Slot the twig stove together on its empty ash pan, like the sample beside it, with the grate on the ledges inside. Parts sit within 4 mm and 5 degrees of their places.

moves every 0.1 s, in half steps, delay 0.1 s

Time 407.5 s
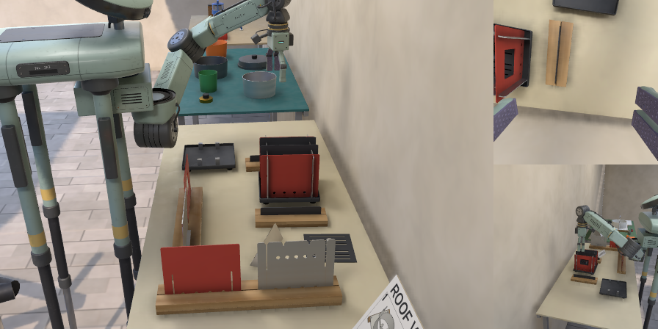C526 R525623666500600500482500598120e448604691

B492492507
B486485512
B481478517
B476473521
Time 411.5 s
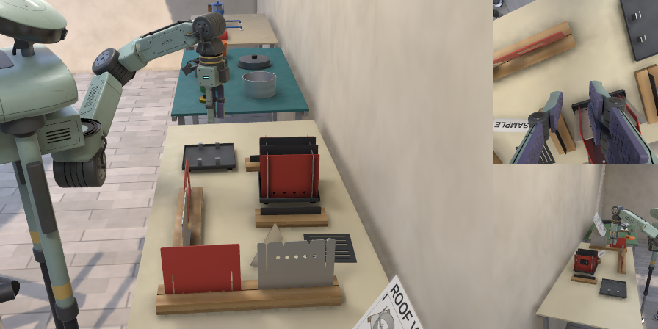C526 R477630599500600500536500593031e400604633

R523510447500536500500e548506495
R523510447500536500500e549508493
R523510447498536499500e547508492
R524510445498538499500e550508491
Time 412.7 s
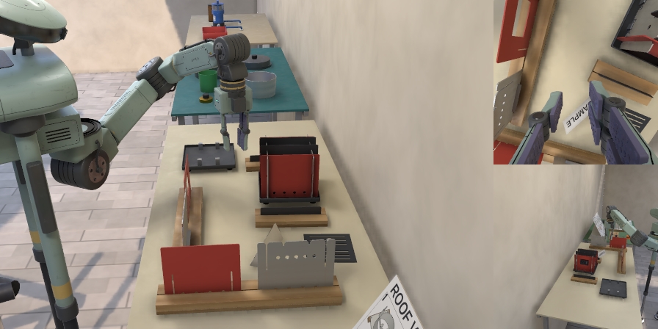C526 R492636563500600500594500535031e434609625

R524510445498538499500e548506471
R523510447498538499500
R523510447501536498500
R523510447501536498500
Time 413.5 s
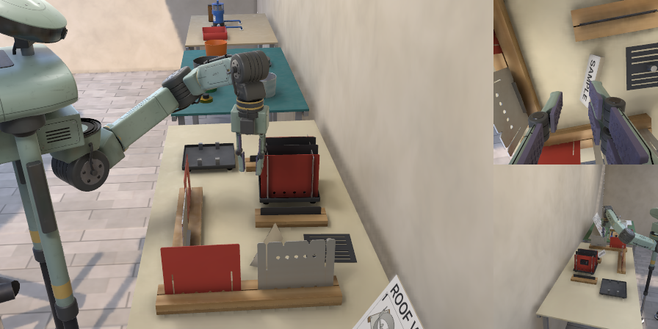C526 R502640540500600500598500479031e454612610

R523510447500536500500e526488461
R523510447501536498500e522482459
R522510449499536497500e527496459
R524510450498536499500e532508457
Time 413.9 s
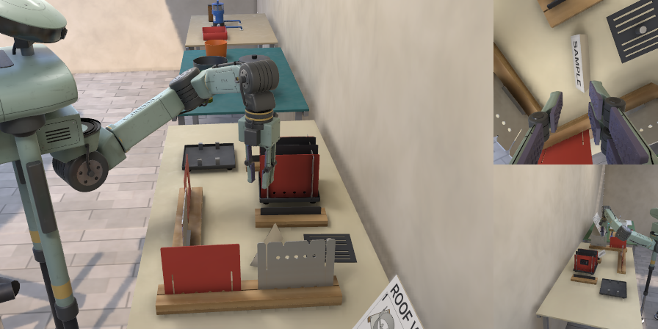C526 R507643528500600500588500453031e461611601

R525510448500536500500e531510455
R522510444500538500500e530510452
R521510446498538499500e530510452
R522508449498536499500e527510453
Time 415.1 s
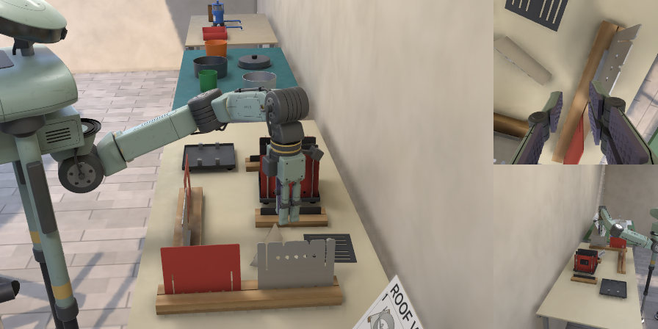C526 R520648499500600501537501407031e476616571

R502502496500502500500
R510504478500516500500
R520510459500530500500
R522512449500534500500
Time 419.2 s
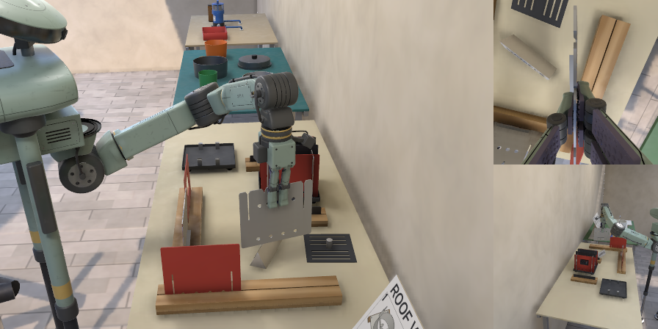C526 R515640502501600500536499407002e473612576

R462492577499462502500e464494576
R464496578501462503500e461494575
R466498579502462501500e458496571
R467500580500462500500e456502570
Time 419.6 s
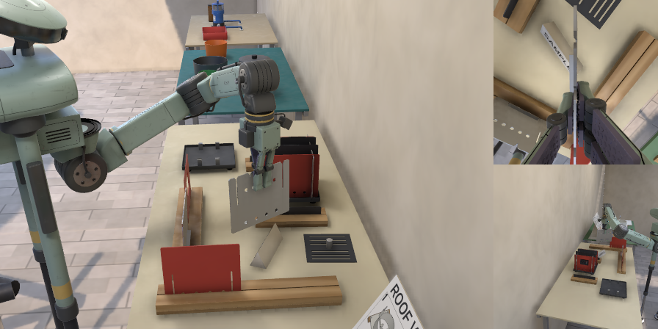C526 R506639519500600500561499421002e466611593

R469502580499462502500e451500568
R471502581501462503500e447500566
R472504579502464501500e448502558
R472504579500464500500e441504559
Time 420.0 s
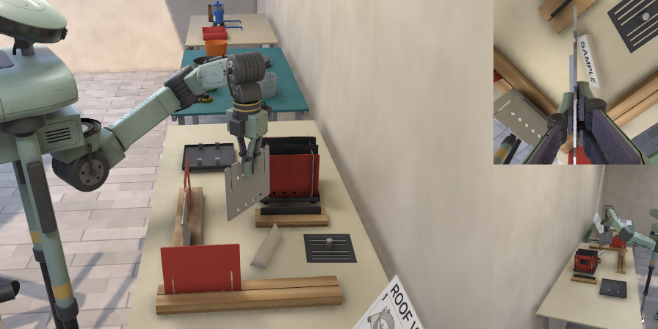C526 R500639536501600500581499441002e455611608

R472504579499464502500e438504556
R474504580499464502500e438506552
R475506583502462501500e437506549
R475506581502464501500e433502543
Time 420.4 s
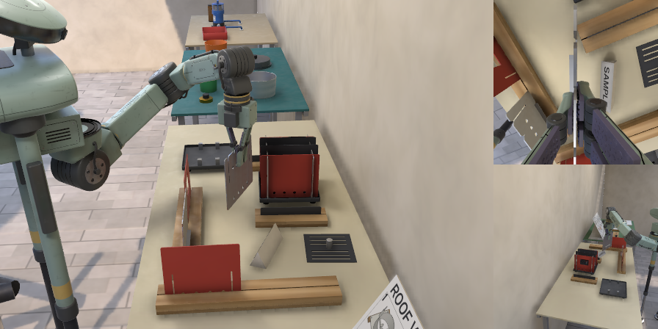C526 R494641554500600499594499466002e442612621

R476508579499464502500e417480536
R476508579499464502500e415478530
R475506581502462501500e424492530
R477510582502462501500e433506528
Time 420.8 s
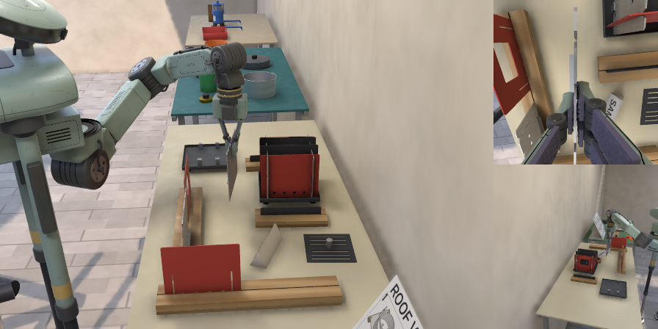C526 R488643572500600499600500493002e425610630

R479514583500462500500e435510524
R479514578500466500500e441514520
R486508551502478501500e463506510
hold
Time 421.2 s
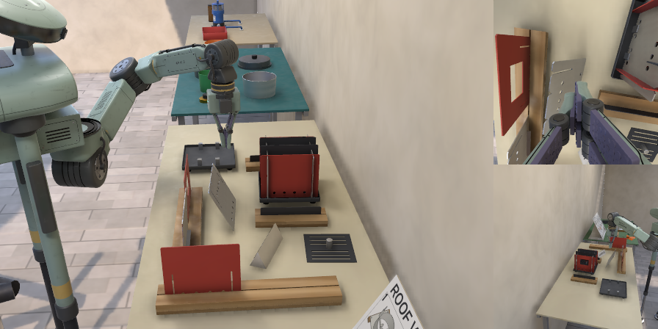C526 R483645590500600499598500522000e410612635

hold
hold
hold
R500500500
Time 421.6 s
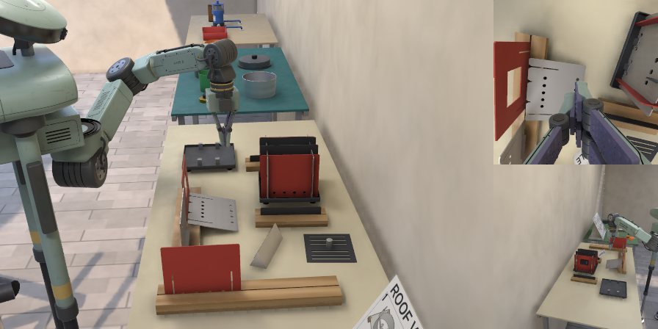C526 R483645592500600500597500525000e409612635

R500506496499500502540
R499516488498502504500
R496532474499506506500
R493548462498508510500
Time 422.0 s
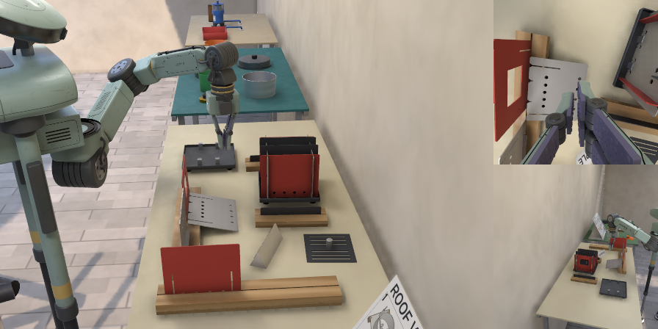C526 R483648590498600499597502523008e410613635

R491558455497510512500e531516498
R493562451498510514500e537514496
R493562451498510514500e542518494
R493562451498510514500e542522494
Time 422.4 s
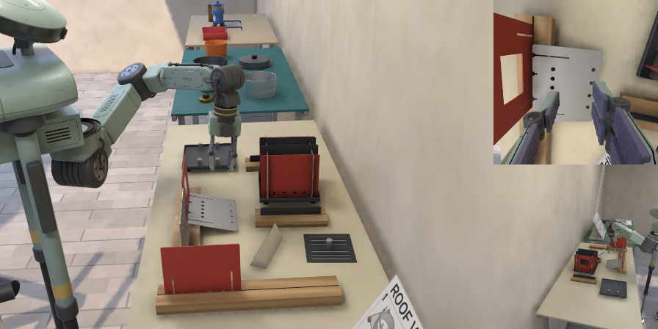C526 R481661580488599499598512516040e417616635

R492560453496510514500e543524492
R491562450496510514500e546526490
R490564458498508510500e538530493
R487568475499504506500e520532500
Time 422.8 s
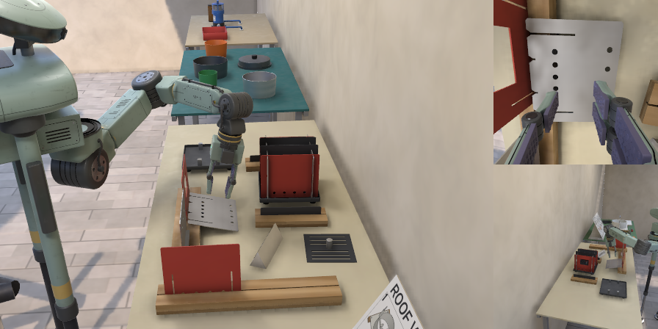C526 R479675569478597498597523508040e427621633

R485560489e505528504
R489544495e497522507
R494524499
R498510499
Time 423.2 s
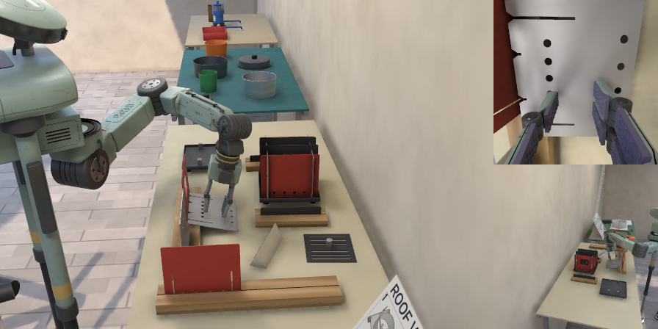C526 R476686567476597498597524507040e429627633

hold
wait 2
R500500500500502500500
R500502500
R500504500
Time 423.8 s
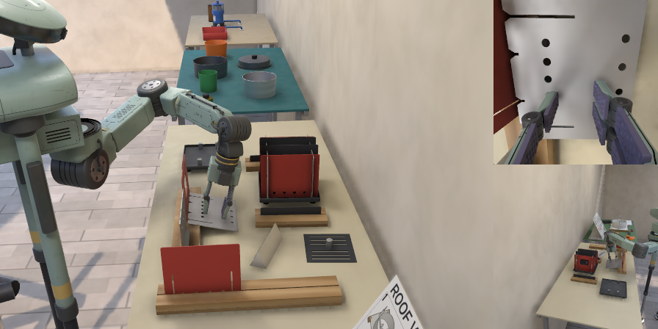C526 R476687567476597498597524507040e429628633

R499504502
R497504501
R498504499
R500504500
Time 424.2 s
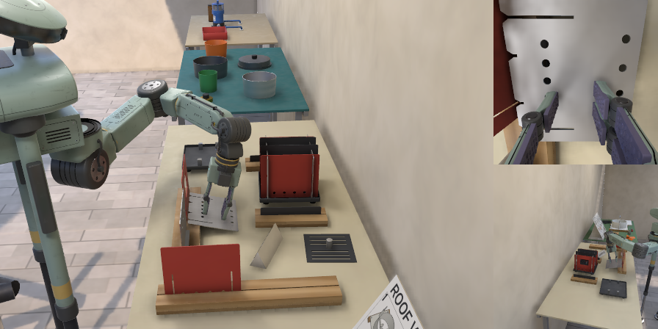C526 R476688567476597499597524507040e429629634

R500500500
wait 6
R500504500
R500506500
R498508499
R499510502
R498508510
R497508521
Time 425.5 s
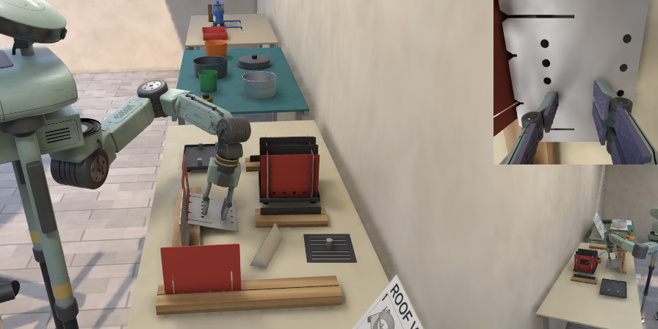C526 R476688567476597498597524507040e429629634

R496508529
R496508533500500500500
R496508533
R496508533
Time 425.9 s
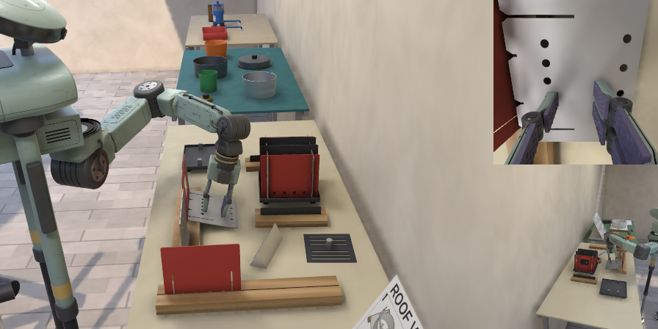C526 R476688572476597498597524506040e425630635

R496508533
R496508533
R497508536
R497508536
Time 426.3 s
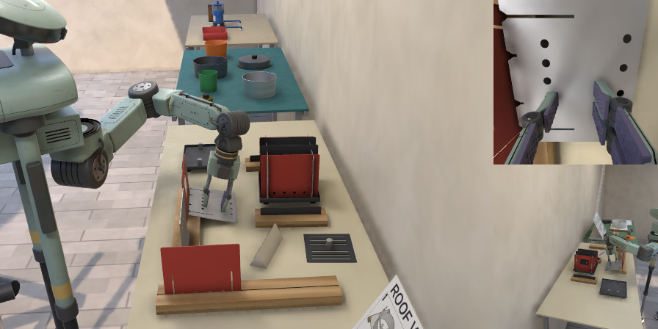C526 R475688578476597498597524506040e421631637

R496508535
R496508533
R496508533
R496508533
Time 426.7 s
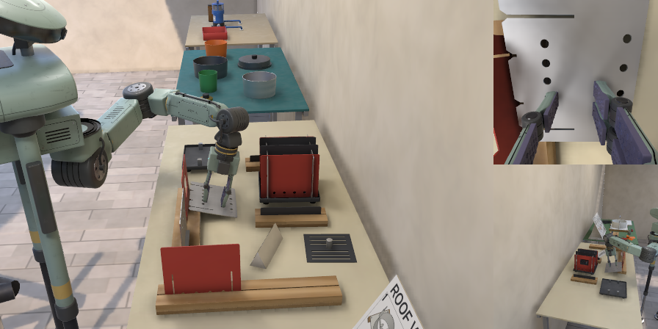C526 R475688585476597498597524506040e416632639

R496508535
R496508535
R496508533
R496508533
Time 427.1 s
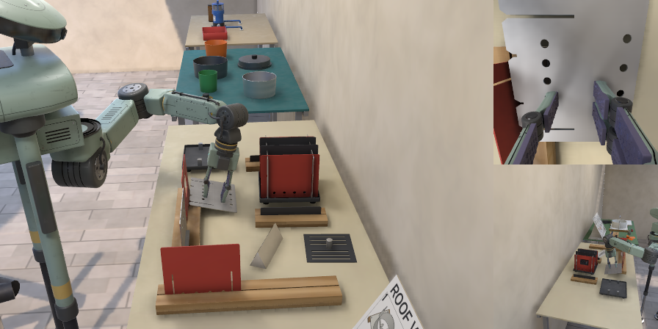C526 R475688592476597498597524506040e412633640

R496508535
R496510533
R497510531
R498508525
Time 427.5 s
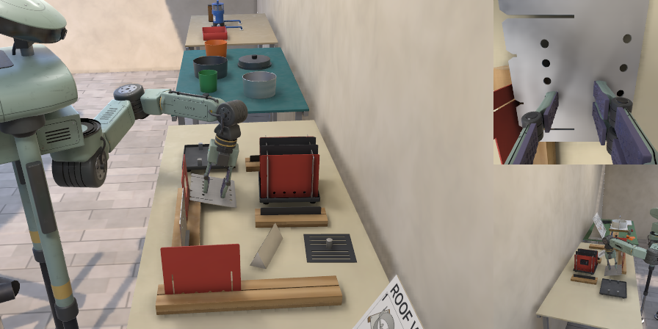C526 R474688599476597498597524506040e409634641

R497508516
hold
hold
R500500500500500500500
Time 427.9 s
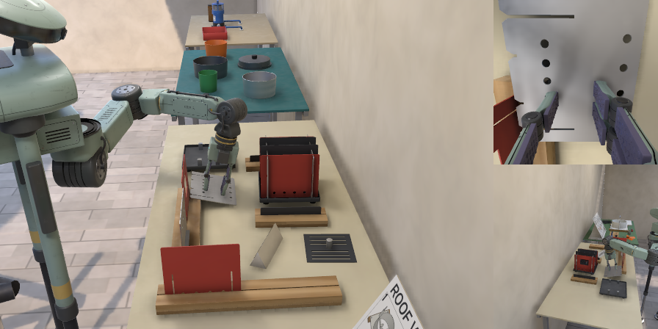C526 R474688602476597498597524506040e407634641

Re502512501
R500502500499500502500e505530502
Re510542502
R500500500502500501504e508540501
